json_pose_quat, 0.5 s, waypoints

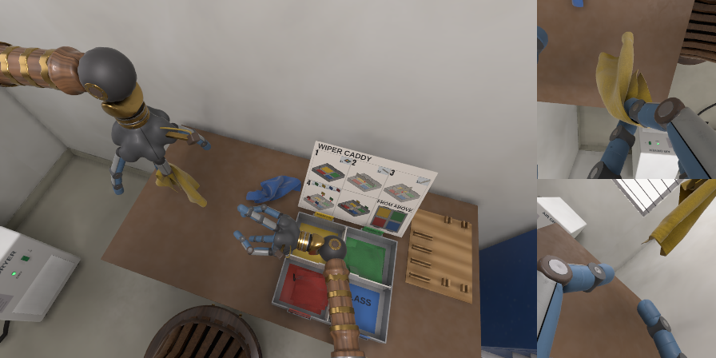R 517 -92 240, -2 100 -4, 100 2 3, 45, tips 0 -32 179, 146 0 157, 0 32 179, -146 0 158. L 523 96 488, 0 0 -100, -62 -78 0, 0, tips 0 9 179, 115 0 178, -10 -3 180, -116 0 177. Base. Camera 257 -259 1090, 45 15 -88, 31 -95 0
{"right": {"position": [0.517, -0.092, 0.240], "rotation": [0.489, -0.498, -0.523, -0.490], "gripper": 0.045, "thumb": [0.000, -0.032, 0.179], "index": [0.146, 0.000, 0.157], "middle": [0.000, 0.032, 0.179], "ring": [-0.146, 0.000, 0.158]}, "left": {"position": [0.523, 0.096, 0.488], "rotation": [0.002, -0.944, 0.331, 0.000], "gripper": 0.000, "thumb": [0.000, 0.009, 0.179], "index": [0.115, 0.000, 0.178], "middle": [-0.010, -0.003, 0.180], "ring": [-0.116, 0.000, 0.177]}, "base": [0.000, 0.000, 0.000]}

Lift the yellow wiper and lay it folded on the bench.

{"right": {"position": [0.516, -0.089, 0.240], "rotation": [0.500, -0.501, -0.500, -0.499], "index": [0.147, 0.000, 0.157], "ring": [-0.146, 0.000, 0.157]}, "left": {"position": [0.518, 0.092, 0.498], "rotation": [0.002, -0.940, 0.341, 0.004], "gripper": 0.001, "thumb": [0.000, -0.022, 0.156], "middle": [0.000, 0.043, 0.143]}}
